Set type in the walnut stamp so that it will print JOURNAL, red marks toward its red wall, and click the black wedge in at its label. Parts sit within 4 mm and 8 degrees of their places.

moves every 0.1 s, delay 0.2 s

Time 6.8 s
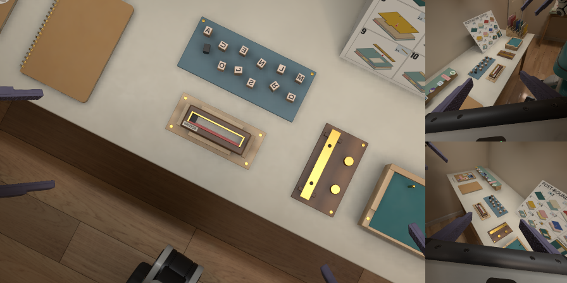C585 R558747230465559573591501542128e621759144 L439757270583554511516495401128e368741191

hold
R500503500 L500502500
R500509500e500509500 L500509500e500509500
R500517500e500517501 L500517500e500518500
R500523500e500522500 L500523500e500522500
R500526500e500524497 L500526500e500523499
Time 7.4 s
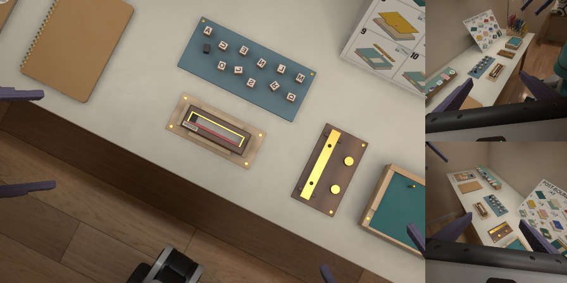C585 R558751230465559573591501542128e621763144 L439761270583554511516495401128e368745191

R500525500e500524498 L500525500e500523499
R500523500e500523500 L500523500e500523500
R500521500e500522501 L500522500e500522500
R500517500e500519503 L500517500e500521501
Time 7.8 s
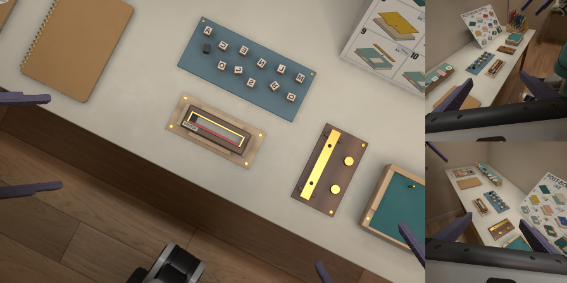C585 R558762230465559573591501542128e620774143 L439772270583554511516495401128e368755191

R500509500e500512504 L500509500e500514502
hold
hold
hold
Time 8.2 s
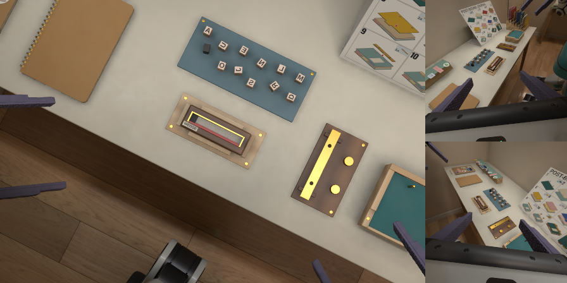C585 R558767230465559573591501542128e620779144 L439777270583554511516495401128e368761191

hold
hold
B504500506
B514500520
B523501533
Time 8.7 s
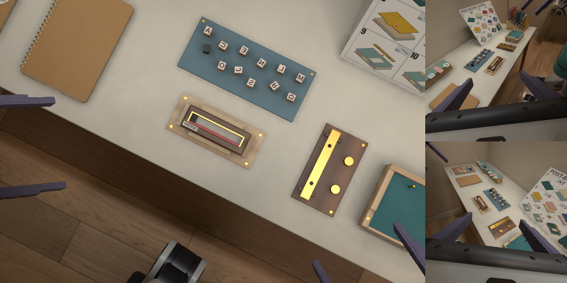C585 R557767230465559573590501543128e621779145 L439777270583554511516495401128e368761191

L500501501 B526501536
B519500526
hold
L501499499
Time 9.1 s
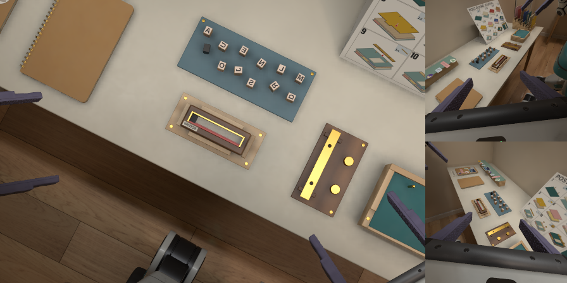C585 R555767245459559569586501551128e626779166 L433777273582554519525495403128e370761188

hold
hold
hold
hold
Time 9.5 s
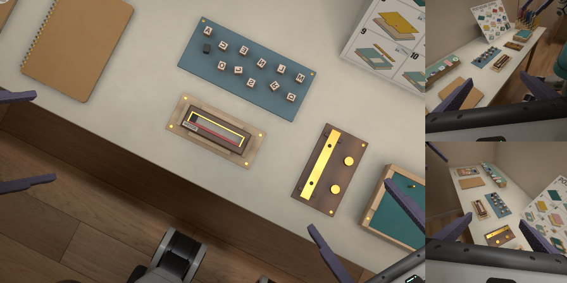C585 R555767245458559569586501551128e626779166 L433777273582554519526495404128e370761188

L518503512500494501488
L537507524500488501476
L544509528500485502500
L543509528500484502463
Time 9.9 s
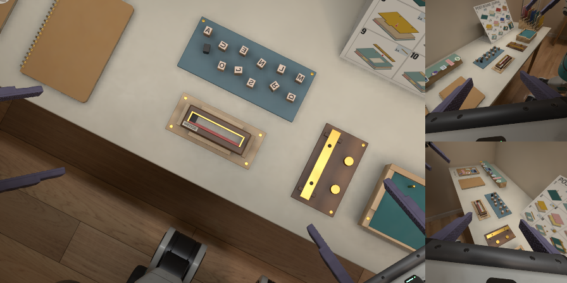C585 R555767245458559569586501551128e626779166 L441779278579555526534495406128e370759190

L544510528500484501500
L543510526500484501486e500473530
L537508522501486501500e503473533
L532507517501488501500e505473533
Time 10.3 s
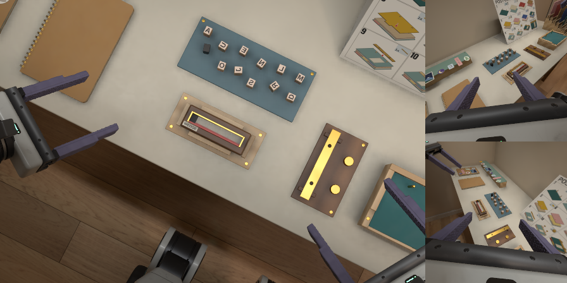C585 R555767245458559569586501551128e626779166 L460783290569558543555496417077e369748200

L529508515500489501485e507476536
L529509513500489501500e508491543
L529509512500488500500
L528507514500488500485
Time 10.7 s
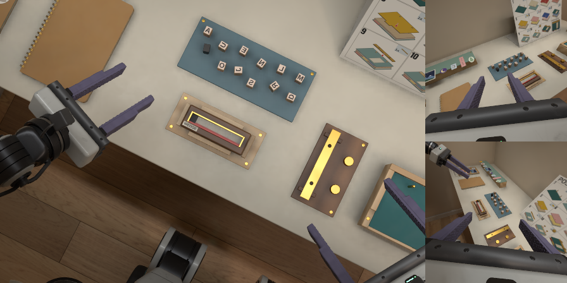C585 R555767245458559569586501551128e626779166 L471786297561559553567498426062e371740212

L528507515500488500500
L527509514500486500500
L527510511500485501486
L529512509499484501500e559556563
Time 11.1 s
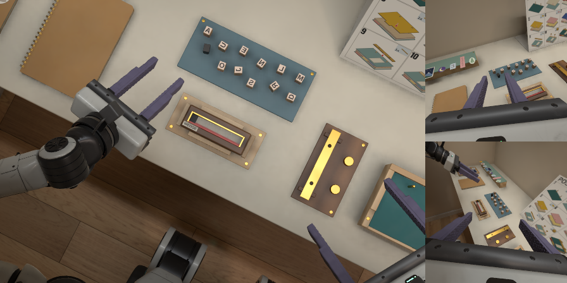C585 R555767245458559569586501551128e626779166 L485791303548560564581498441047e380758244

L532514508499483501489e570546556
L533516505499483502500e577536546
L532517503499482502500e577524535
L531518500499481501500e571509527
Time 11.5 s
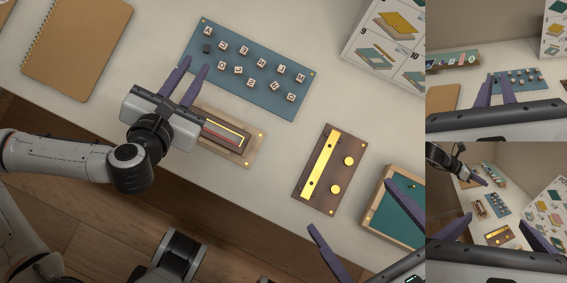C585 R555767245458559569586501551128e626779166 L499797307530562572593498463022e408779269

L530518497499482501500e565499520
L525520497499485501500e552493513
L519522499499488501497e539492507
L511524503499493501497e520495503
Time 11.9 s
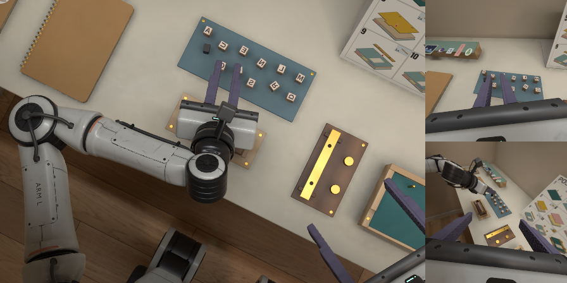C585 R555767245458559569586501551128e626779166 L511805307509563577599500489022e436780279

L505525506499498500497e503496501
L501517505499500499497e495496501
hold
hold
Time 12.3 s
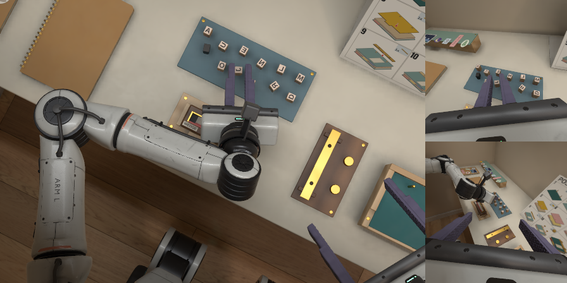C585 R555767245458559569586501551128e626779166 L514814309503564577600500496019e441777280

hold
L500500500
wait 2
L500505502
L499510504e498498500
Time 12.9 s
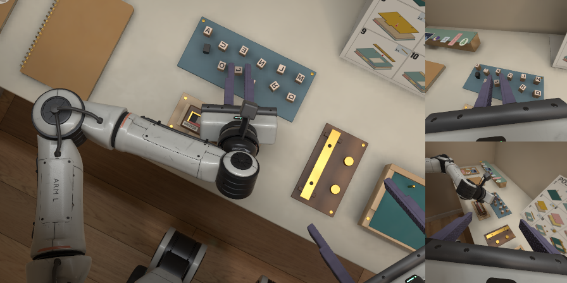C585 R555767245458559569586501551128e626779166 L514814309504564576600500495019e440777280

L499513505e498497500
L500511505e498495501
L500509503e500495501
L500505502e501495501
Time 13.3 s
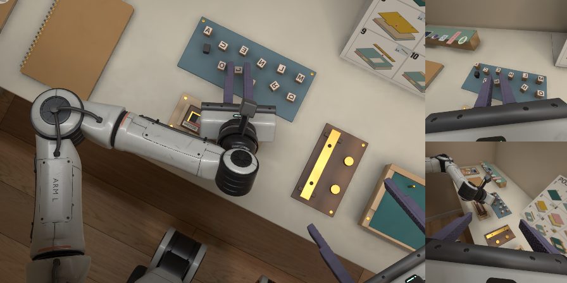C585 R555767245458559569586501551128e626779166 L514819310504564576600500495019e439776280

hold
hold
hold
L500500500500500500492
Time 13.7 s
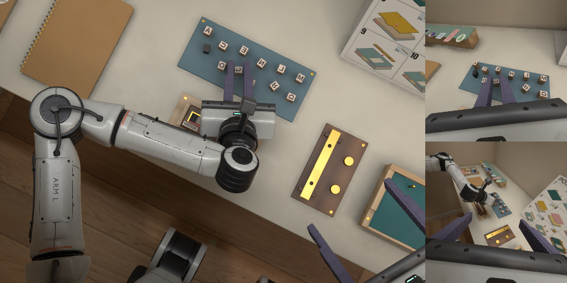C585 R555767245458559569586501551128e626779166 L514820311504564576600500495019e439775280

hold
hold
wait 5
L500487498500503500500e497486502
L500475496500506500500
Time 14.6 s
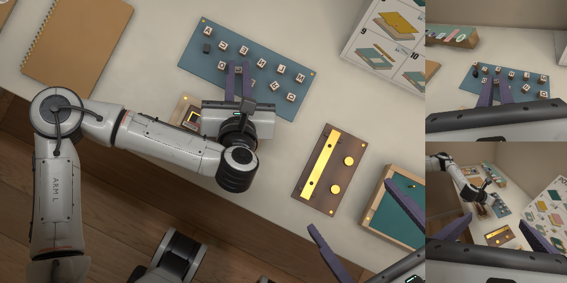C585 R555767245458559569586501551128e626779166 L514820311504564576600500495014e439775280

L500477493500511500500
L500487490500515500500
L500493489500517500500
L501496489500518500500
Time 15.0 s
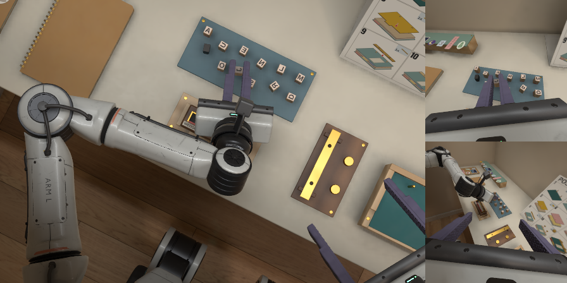C585 R555767245458559569586501551128e626779166 L514812309513564576599500483014e432769280

L501498489500518500500
L500499488499518500500
L500500488499518500500
L500501488500518500500
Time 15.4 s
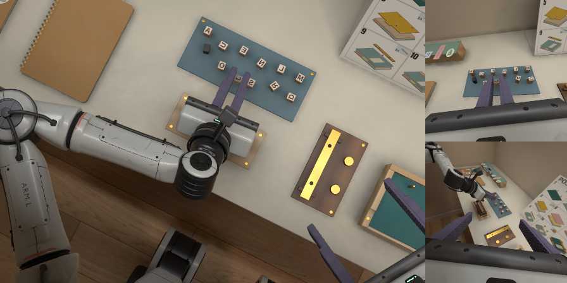C585 R555767245458559569586501551128e626779166 L515811304531564570592500460014e422767278

L500501489500518500500
L500501488500519500500
L501500488500519500500
L500500488499518500500
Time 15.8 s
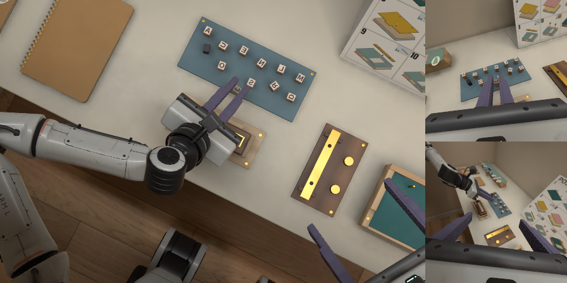C585 R555767245458559569586501551128e626779166 L515811299548565559577500437014e408766272

L500500489499518500500e481490486
L500501489500518500500
L501501488500518500500
L501501488500518500500
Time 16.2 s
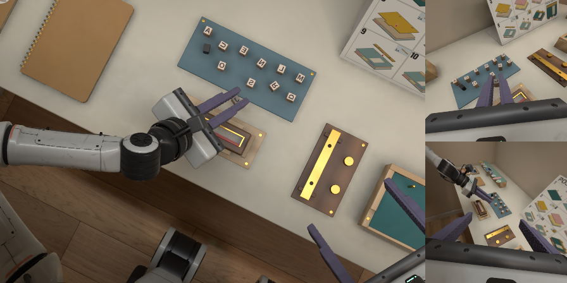C585 R555767245458559569586501551128e626779166 L515811293564565541554500416014e396762263

L500500489500518500500
L500500488500518500500
L500500488500519500500
L500501488500519500500
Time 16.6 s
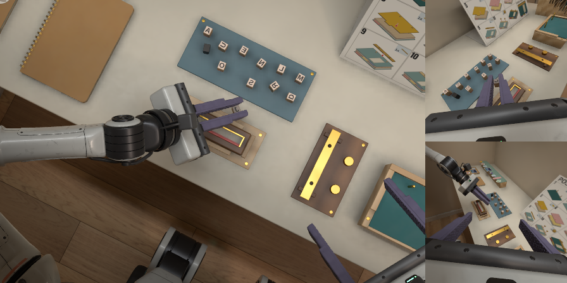C585 R555767245458559569586501551128e626779166 L515811288573565522530500404014e392761260

L501501488500518500500
L501501488500518500500
L501500488500519500500
L500501487500519500500
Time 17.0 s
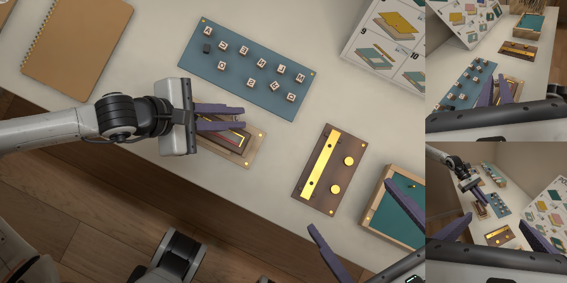C585 R555767245458559569586501551128e626779166 L515812283576565502503500400014e392761260

L500500487500518500500
L500500488500518500500
L501500488500519500500
L501501489500517500500e514499511
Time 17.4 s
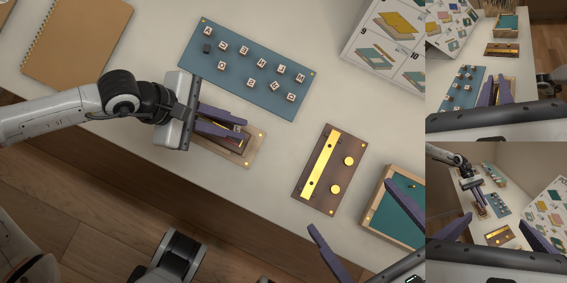C585 R555767245458559569586501551128e626779166 L515811278574565481475500403014e397763264

L500501493500510500500e510499507
hold
hold
hold
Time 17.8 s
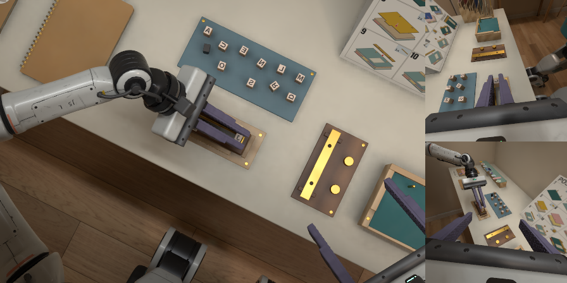C585 R555767245458559569586501551128e626779166 L516812274569564466456499410014e401763267

L500502500
L500503500
L500504500
L500504500
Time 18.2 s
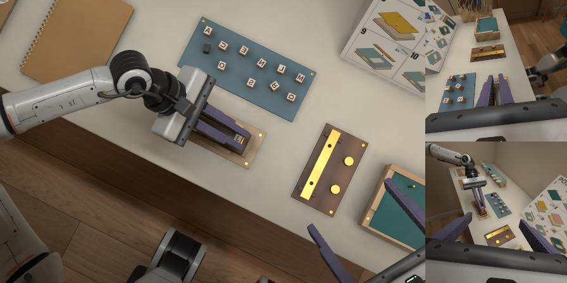C585 R555767245458559569586501551128e626779166 L516812274569564466456499410014e401763267

hold
L500502501
L500503501
L500504500
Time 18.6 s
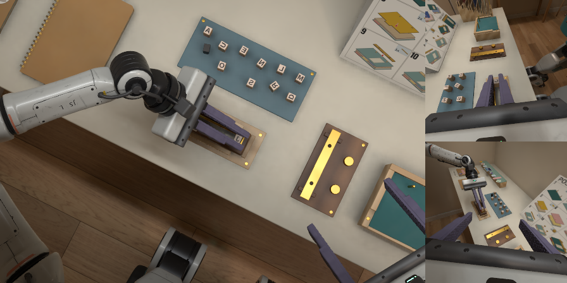C585 R555767245458559569586501551128e626779166 L516814274569564466456500410014e401764267

L500504499
L501504499
hold
hold
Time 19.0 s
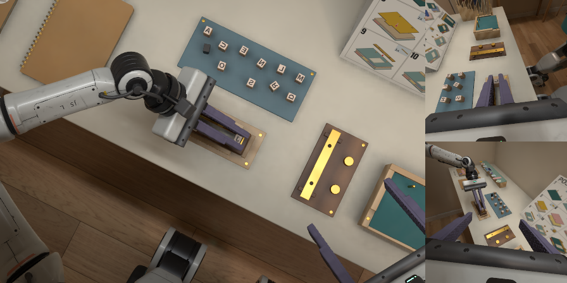C585 R555767245458559569586501551128e626779166 L516815274569564466456499410014e401764267

hold
L500500501500501500510
L500500501500501500506
L500500500
hold
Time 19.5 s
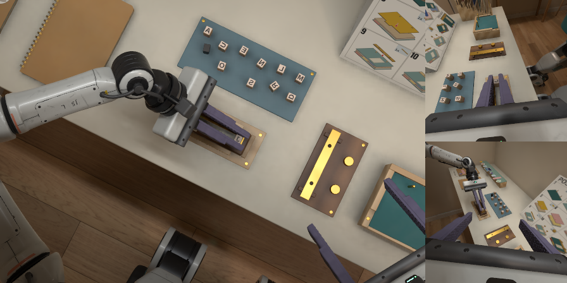C585 R555767245458559569586501551128e626779166 L516815274568564466456499410025e401764267

hold
hold
L498495501
L496485502
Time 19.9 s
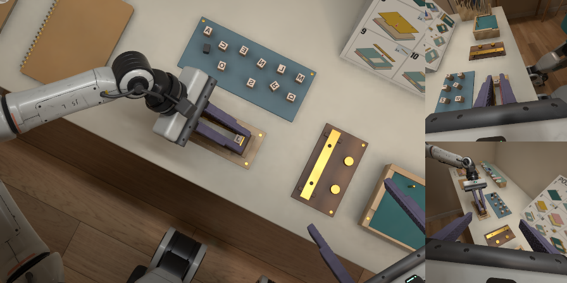C585 R555767245458559569586501551128e626779166 L516815274568564466456499410020e401764267

L496481504
L497487506500499500500
L496494513
L494499521500498500500
